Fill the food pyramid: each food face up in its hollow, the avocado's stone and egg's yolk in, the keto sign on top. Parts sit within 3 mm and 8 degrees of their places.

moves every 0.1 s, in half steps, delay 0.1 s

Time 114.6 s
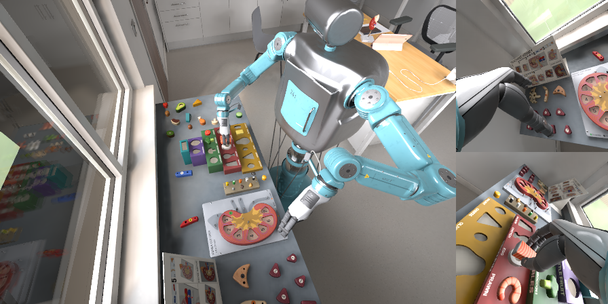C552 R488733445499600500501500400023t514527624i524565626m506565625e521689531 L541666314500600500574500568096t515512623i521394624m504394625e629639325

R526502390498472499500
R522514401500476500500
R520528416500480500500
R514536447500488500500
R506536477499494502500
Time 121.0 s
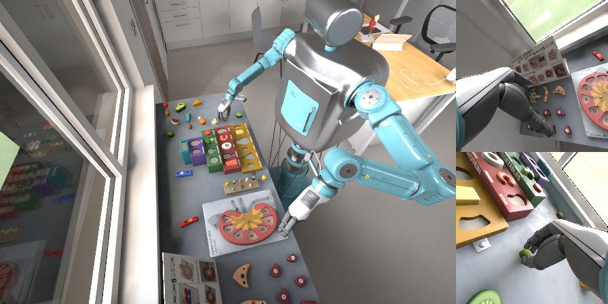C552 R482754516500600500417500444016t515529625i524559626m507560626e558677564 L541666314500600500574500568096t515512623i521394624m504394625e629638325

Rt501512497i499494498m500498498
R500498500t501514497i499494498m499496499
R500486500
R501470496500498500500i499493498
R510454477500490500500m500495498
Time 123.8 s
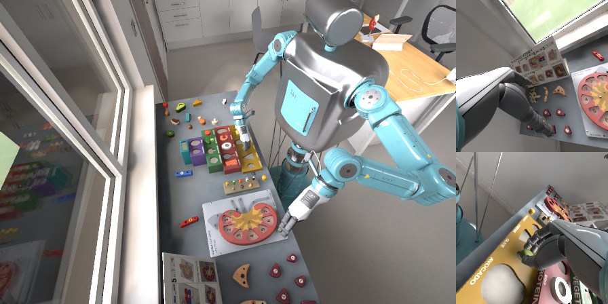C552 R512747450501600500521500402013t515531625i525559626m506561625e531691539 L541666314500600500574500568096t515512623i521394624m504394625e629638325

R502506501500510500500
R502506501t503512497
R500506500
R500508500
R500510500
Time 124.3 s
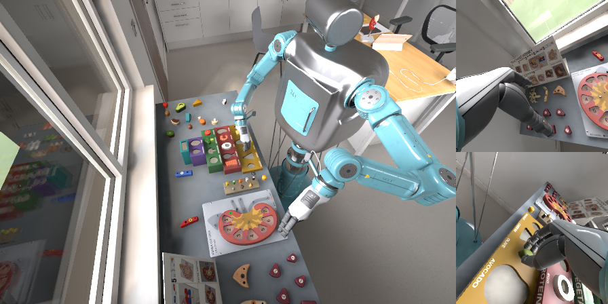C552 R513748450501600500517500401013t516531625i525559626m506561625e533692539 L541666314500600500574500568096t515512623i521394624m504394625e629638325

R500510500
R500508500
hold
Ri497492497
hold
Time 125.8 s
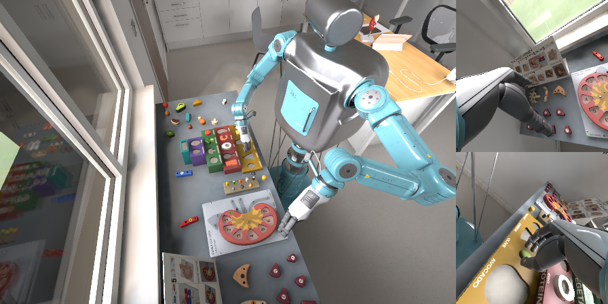C552 R513746451499600500516500401031t515523625i525569626m506569625e532691540 L541666314500600500574500568096t515512623i521394624m504394625e629638325

R487450546500524500500i499503499m500503500
R482462575500540500500
R474476597500550500500e550450585
R470490606500556500500
R469498608500558500500
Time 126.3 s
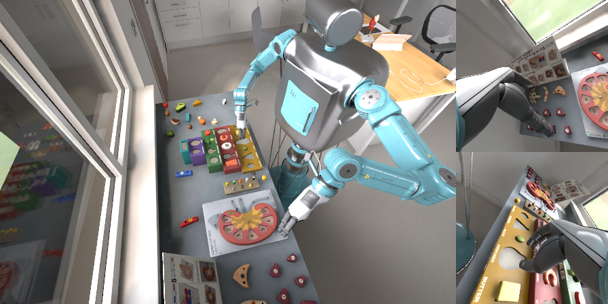C552 R507737471500600500479500402036t515521625i524572625m506572626e542680559 L541666314500600500574500567096t515512623i521394624m504394625e629638325

R469502608500558500500
R469504608500556500500e579462542
R469504608502556501500
R469504610502558501500
R469504610502558501500
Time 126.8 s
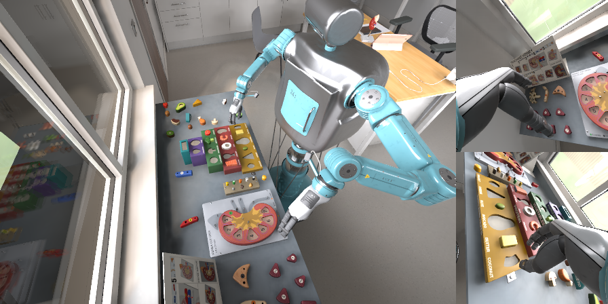C552 R499738500500600499432499426036t515521625i524572625m506572626e561669569 L541666314500600500574500568096t515512623i521394624m504394625e629638325

R470504612502558501500t500500499
R470504612502558501500
R470506609500558500500
R470506609501558498500
R470506609501558498500
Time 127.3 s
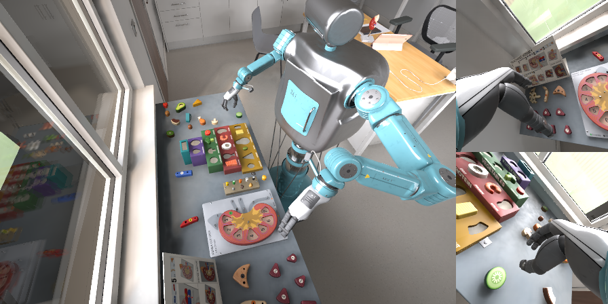C552 R490738530499600500404499471036t515521624i524572625m506572626e577671566 L541666314500600500574500568096t515512623i521394624m504394625e629638325

R470508609500558500500
R471514607500558500500
R473526599500554500500
R476536583501546498500
R483540553501530498500
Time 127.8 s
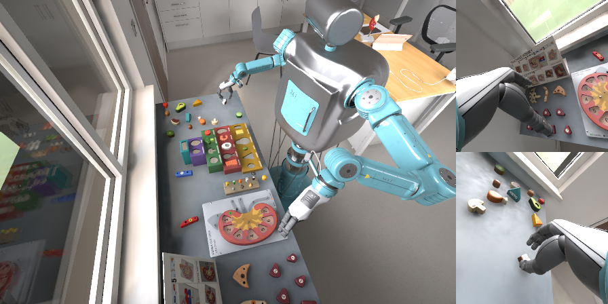C552 R483743557500600499402500520036t515521624i524572625m506572626e578680559 L541666314500600500574500568096t515512623i521394624m504394625e629638325

R492538527502516501500
R498524509
hold
hold
hold
hold
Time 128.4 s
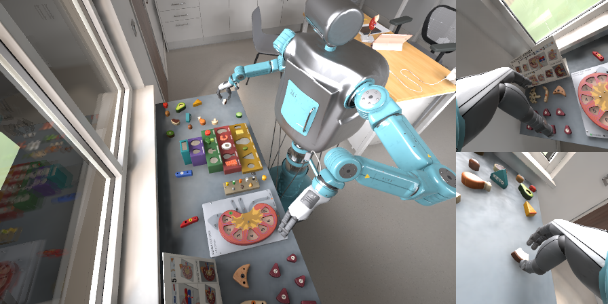C552 R482748560499600500404499527036t515521624i524572625m506572626e576683556 L541666314500600500574500568096t515512623i521394624m504394625e629638325

R500514497500498500500t500504500i500496500m500494499
R498526496m500494499
R497528498500498500500i500496500m500495500
R500524500t500503500i500496500m500496500
R500514500t500503500i500496500m500496500
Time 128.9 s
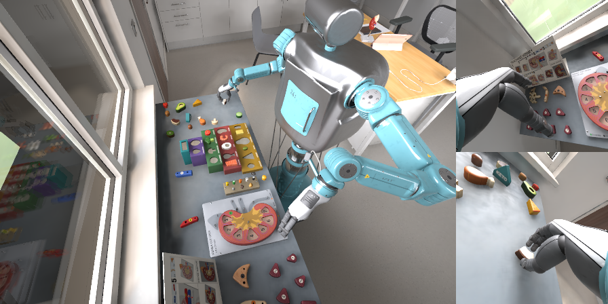C552 R481753560499600500403499526027t515525624i524568625m506566625e575685555 L541666314500600500574500568096t515512623i521394624m504394625e629638325

Ri500496500m500495500
Rt500503500i500495500m500496500
Rt500499500i500495500m500495500
Rt500501500i500500499m500499500
R500498500t500506499i500500499m500499499
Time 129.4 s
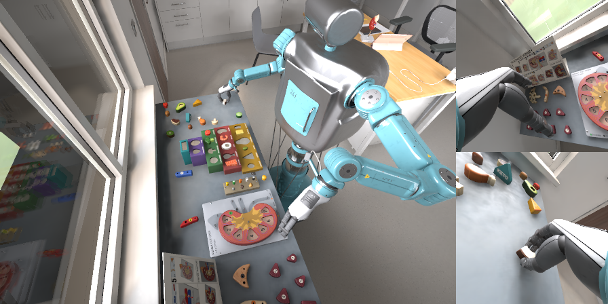C552 R481754560499600500403499526022t515525624i524562625m506561626e575685554 L541666314500600500574500568096t515512623i521394624m504394625e629638325

R500484500t501511497i500499499m500498498
R501470496500494497500t501512497i499497499m500496498
R507460475500478497500i499495499
R515458456501460498500t500508498m499494498
R520466439500446500500
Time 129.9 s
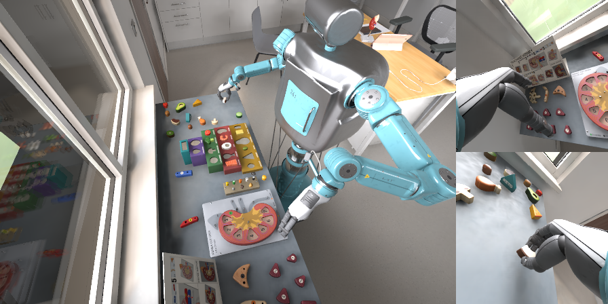C552 R483746555500600501401500510020t516528624i523564625m507562625e576678560 L541666314500600500574500568096t515512623i521394624m504394625e629638325

R522478433500440500500
R523486432498438499500
R522490431498438499500
R522492431498438499500e449438542
R523494432498438499500e455460525
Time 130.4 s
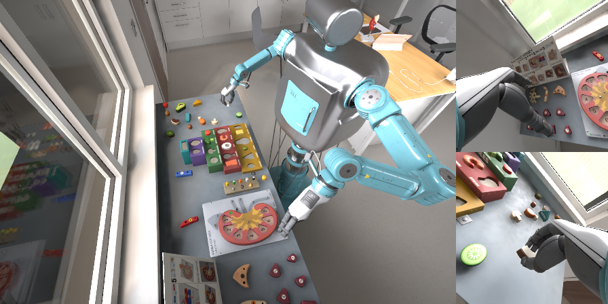C552 R489742537500600501411501455020t516528624i523563625m506561625e569661573 L541666314500600500574500568096t515512623i521394624m504394625e629638325

R522496433498440499500e464486510
R522494433499440502500e472504500
R521494432499438502500e467506500
R522494431498438499500e448498502
R521496432498438499500e435492502
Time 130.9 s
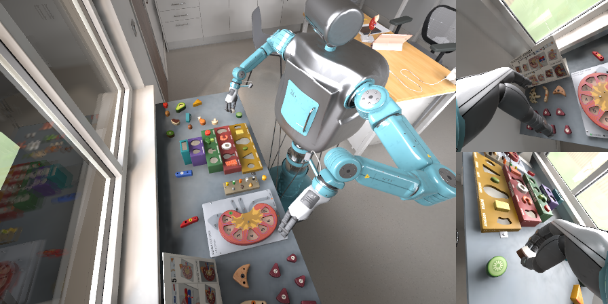C552 R495740518500600500449500414020t516528624i523563625m506561625e559660575 L541666314500600500574500568096t515512623i521394624m504394625e629638325

R521498432500438500500
R522500431500438500500
R523504432498438499500
R521512435498440499500
R519522441500446500500
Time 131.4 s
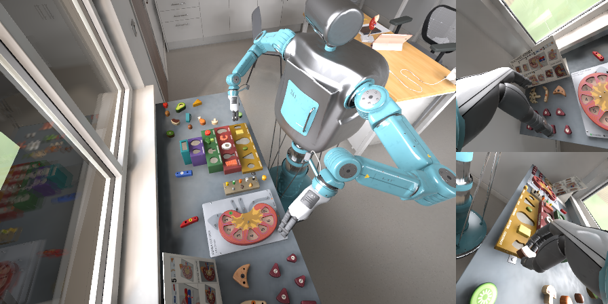C552 R501741500500600500504500400020t516528624i523563625m506561625e540662571 L541666314500600500574500568096t515512623i521394624m504394625e629638325

R512528459500464500500
R506528479498482499500
R502518494
R501508498
hold
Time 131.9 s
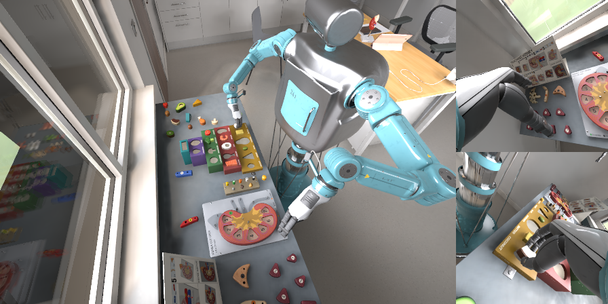C552 R503747494501600500522500402020t516528624i523563625m506561625e537670565 L541666314500600500574500567096t515512623i521394624m504394625e629638325

hold
hold
R499502502500498500500
R500506503500496500500
R500508503
R500508500
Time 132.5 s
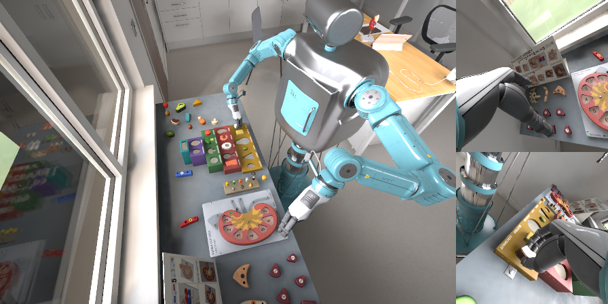C552 R503748495501600500524500403020t516528624i523563625m506561625e537670565 L541666314500600500574500568096t515512623i521394624m504394625e629638325

R500508500
R500508500
R500510500
R500510500
hold
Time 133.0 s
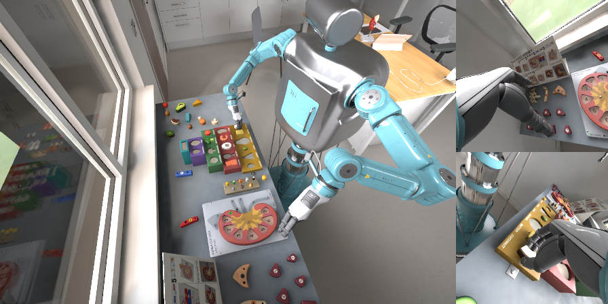C552 R503750495501600500523500403020t516528624i523563625m506561625e537672564 L541666314500600500574500568096t515512623i521394624m504394625e629638325

hold
R499504502t499507499i500497500m500497499
R499506502t500502500i500499500m500499500
Rt500499500i500501500m500501500
R499504502t500499500i500502500m500501500
Rt500498500i500502500m500502500
